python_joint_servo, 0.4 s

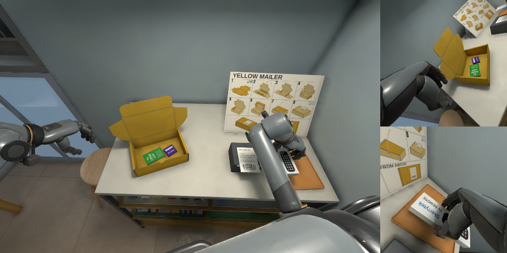R joints -11 16 7 112 -21 -107 91, 357 -491 102, -1 -1 -100, -24 -97 1, 47, tips 17 14 124, 26 77 125, 6 77 125, -15 77 121. L joints 9 61 -13 124 69 -59 -6, 528 229 221, 7 -8 -99, -72 69 -11, 34, tips 17 -22 124, 26 -72 125, 6 -72 125, -15 -72 121. Torso joints 792. Base. Head -17 50. Camera 124 -23 693, 61 -19 -77, -29 -96 0
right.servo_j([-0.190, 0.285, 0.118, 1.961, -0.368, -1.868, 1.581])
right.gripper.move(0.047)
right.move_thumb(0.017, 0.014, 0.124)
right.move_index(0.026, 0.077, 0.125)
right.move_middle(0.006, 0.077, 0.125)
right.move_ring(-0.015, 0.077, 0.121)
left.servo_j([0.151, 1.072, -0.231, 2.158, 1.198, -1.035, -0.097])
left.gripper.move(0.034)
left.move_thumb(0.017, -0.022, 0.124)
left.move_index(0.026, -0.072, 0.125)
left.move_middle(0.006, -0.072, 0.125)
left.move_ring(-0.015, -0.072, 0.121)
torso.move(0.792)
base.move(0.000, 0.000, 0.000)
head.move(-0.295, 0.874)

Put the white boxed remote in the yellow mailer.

right.servo_j([-0.180, 0.304, -0.008, 2.102, -0.384, -1.931, 1.488])
right.gripper.move(0.032)
right.move_thumb(0.018, 0.035, 0.120)
right.move_index(0.025, 0.065, 0.123)
right.move_middle(0.006, 0.071, 0.123)
right.move_ring(-0.015, 0.074, 0.120)
left.servo_j([0.151, 1.073, -0.230, 2.161, 1.198, -1.037, -0.095])
left.move_thumb(0.017, -0.021, 0.124)
torso.move(0.791)
head.move(-0.294, 0.873)
